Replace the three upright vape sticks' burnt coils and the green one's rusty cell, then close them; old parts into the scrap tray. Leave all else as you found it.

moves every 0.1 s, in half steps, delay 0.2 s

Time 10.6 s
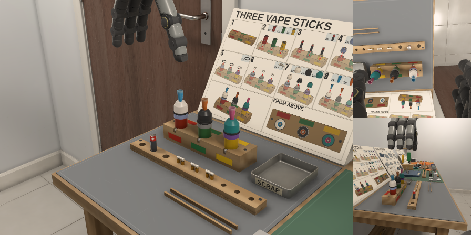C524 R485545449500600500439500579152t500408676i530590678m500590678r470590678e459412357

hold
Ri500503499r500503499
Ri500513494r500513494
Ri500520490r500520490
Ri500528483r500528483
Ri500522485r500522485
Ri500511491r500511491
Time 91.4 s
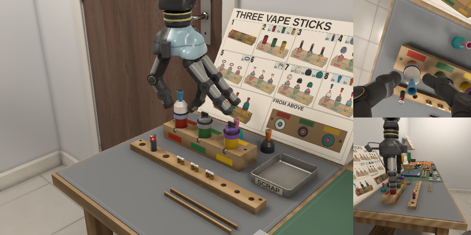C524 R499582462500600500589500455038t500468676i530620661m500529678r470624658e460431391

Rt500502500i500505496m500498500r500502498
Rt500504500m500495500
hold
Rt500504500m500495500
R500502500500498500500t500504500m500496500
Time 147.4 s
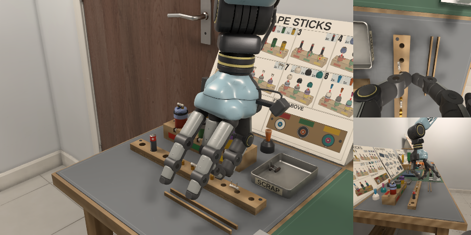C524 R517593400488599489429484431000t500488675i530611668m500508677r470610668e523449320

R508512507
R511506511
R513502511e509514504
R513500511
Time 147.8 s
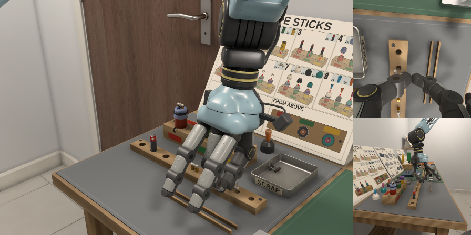C524 R518596401488599488430483431000t500488675i530611668m500508677r470610668e525452321

R513500511
R512500513
R512502513
R511504511
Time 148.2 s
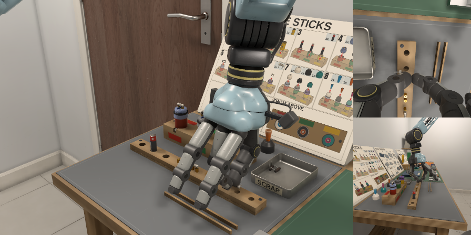C524 R521596403488599488429483431000t500488675i530611668m500508677r470610668e526454322

R511506511
R506504507
R501500503
R500484500500500500500
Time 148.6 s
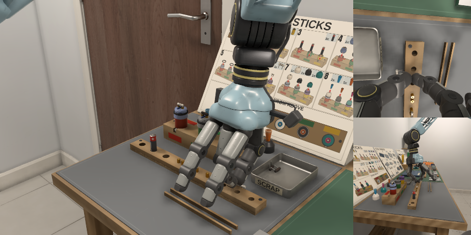C524 R523597405488599488429483431000t500488675i530611668m500508677r470610668e528456324

R500468500501500498500
R498452499507500492500
R496444499515500484500
R499452497517500483500
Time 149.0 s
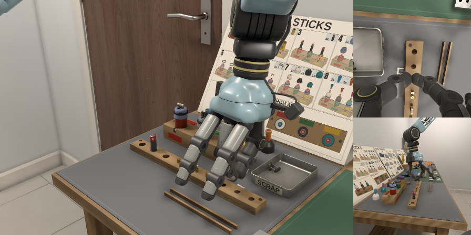C524 R523591405490599490429486431000t500488675i530611668m500508677r470610668e524451322

R499470497513500488500
R500488500507500494500
hold
R500500500
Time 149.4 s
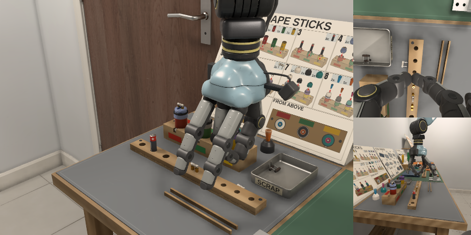C524 R523584405500600500428500430000t500488675i530611668m500508677r470610668e516441317

hold
hold
hold
Rt500498501m500501501r500501499
Rt500478508i500504497m500521507r500505497
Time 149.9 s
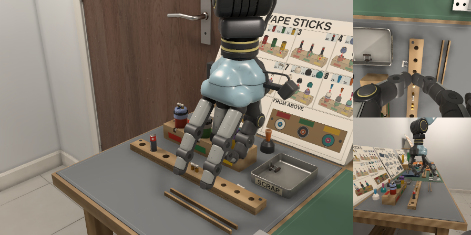C524 R523584405500600500428500430000t500488675i530611668m500508677r470610668e516441317

Rt500451509i500509493m500545508r500510493
Rt500432502i500512490m500572501r500512491
Rt500444496i500511492m500552498r500509492
Rt500462492m500538493
Rt500479493m500519494
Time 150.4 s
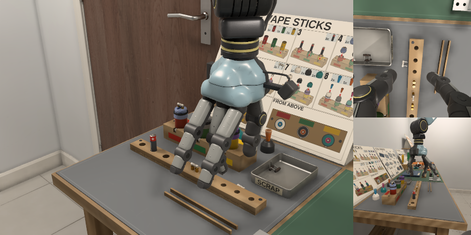C524 R523584405500600500428500430104t500437684i530620660m500564685r470621660e516441317

Rt500490496m500511496
Rt500494497
R500494500500506500500t500500498m500498499r500501500
R500486500502516501500t500504499m500494500
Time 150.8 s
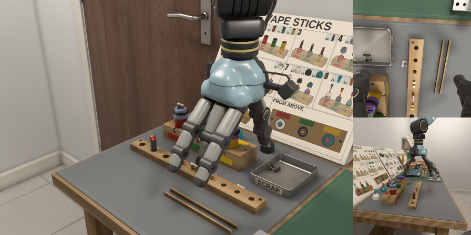C524 R523584405500600500428500430152t500410677i530625657m500589679r470624657e516441317

R502482501502536501500t500508500m500491500
R502484501500564500500t500510500m500490500e473474513
R502488505499584502500t500510500m500490500e470470523
R502492505501594503500t500508499m500490499e462466531
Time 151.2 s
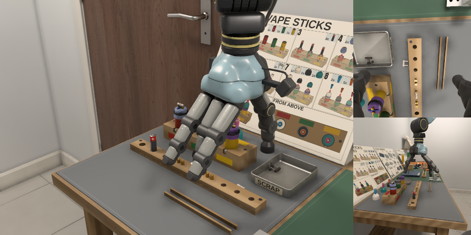C524 R523581405500600500415500447143t500416676i530625657m500582679r470625657e512436318

R503494503502598501500t500507499m500490499e460464532
R501494503502598501500t500506500m500490500
R501494503502598501500t500507500m500490500
R504494501502596501500t500507500m500489500
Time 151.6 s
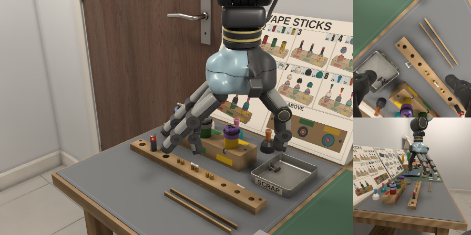C524 R524580406500600502401500516119t500426676i530625657m500568678r470625657e504429325

R501496503502594501500t500508500m500488500
R501498503502594501500t500509500m500488500
R501496503500594500500t500509500m500488499
R501496503500592500500t500509500m500489493
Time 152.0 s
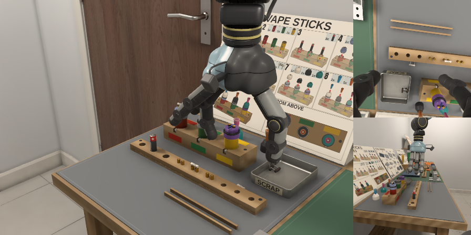C524 R524579407501600503438498579099t500433676i530625657m500555678r470625657e494423334

R501498503501592498500t500509500m500489488
R503498503501594498500t500509500m500490485e466488538
R502498505501594498500t500509500m500490489
R503500503500594500500t500509496m500490494
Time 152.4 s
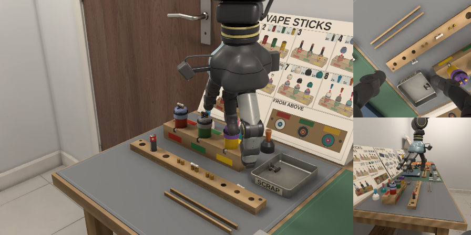C524 R525578407504600502506498600073t500443676i530625657m500539669r470625657e486420343

R501500503500594500500t500510491m500490498
R501502503499594497500t500511486m500494499
R501502503499594497500t500511485m500494499
R500504504498594499500t500510490e481504538
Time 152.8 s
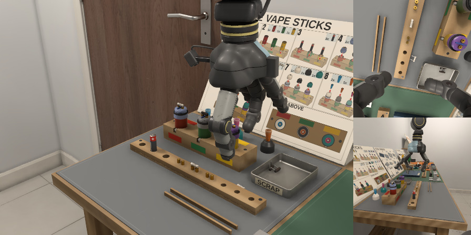C524 R525578408504600499571498570049t500455671i530625657m500527661r470625657e480419352

R503506503498594499500t500509495m500497500
R505510504498594499500t500507499
R503514503498596499500t500506500
R503520503498598499500t500505500
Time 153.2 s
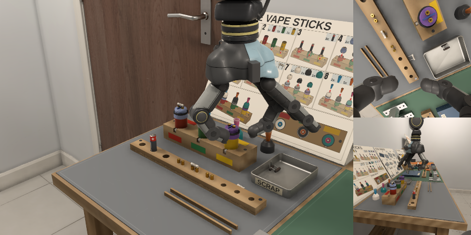C524 R526579409503600495600497505032t500468657i530625657m500523660r470625657e476420360

R503530503498596499500t500502500m500499499
R501552503498576499500t500502499i500495505m500496498r500497503
R502576501498548499500t500501500i500500501m500500501r500499500e531542546
R502574501500522500500m500499500
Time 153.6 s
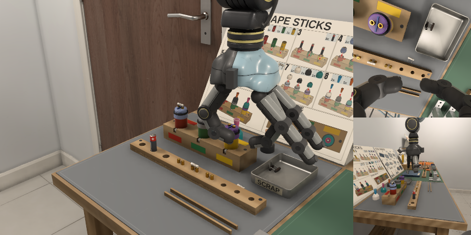C524 R526585410498600493578497437026t500473658i530625657m500522660r470625657e476425371

R500556500t500502501i500502498m500502501r500502498
R498528499501500498500
hold
Rt500501500i500503497
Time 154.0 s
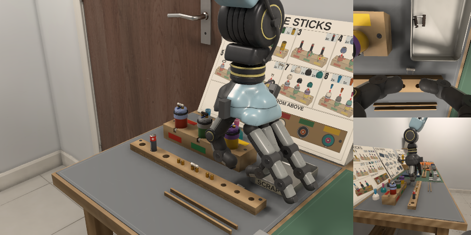C524 R526599410497600493567497426024t500474658i530623658m500522660r470624657e482432377

Ri500503497
R500500500
hold
hold
R503500499
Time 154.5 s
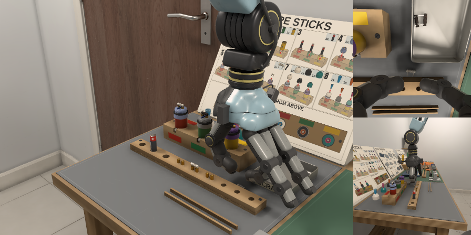C524 R526599410497600493567496426024t500475658i530622659m500522660r470625657e482432377

hold
hold
hold
R502512501500502500500
R504522501500506500500
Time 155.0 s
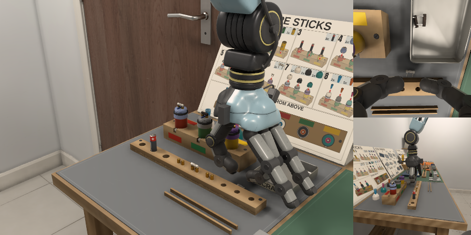C524 R527600410497600493567496426024t500475658i530622659m500522660r470625657e482432377

R504524501
R500518500
R500510500
hold
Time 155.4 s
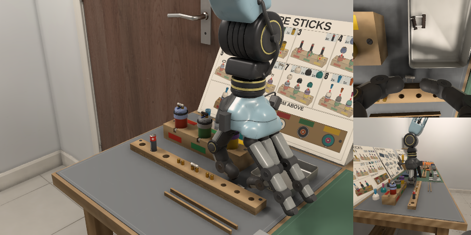C524 R527604410497600493565496424024t500475658i530622659m500522660r470625657e484435379

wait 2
R498500499
R498502499
R500504500
R500506500
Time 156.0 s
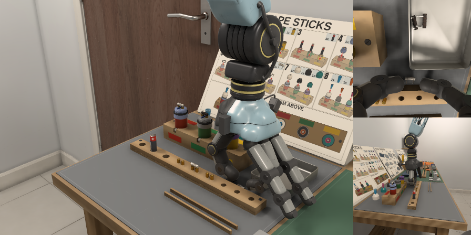C524 R527605410497600493565496424024t500475658i530622659m500522660r470625657e484436380

R500506500
R500506500
R500506500
R500506500
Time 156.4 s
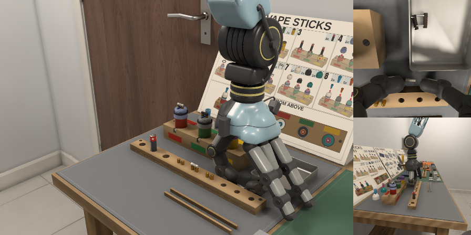C524 R527606410497600493565496424024t500475658i530622659m500522660r470625657e485437380

hold
R500500500
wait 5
R501500498t500501500i500503498m500498500
Rt500505500m500495500
R500500500499500502500
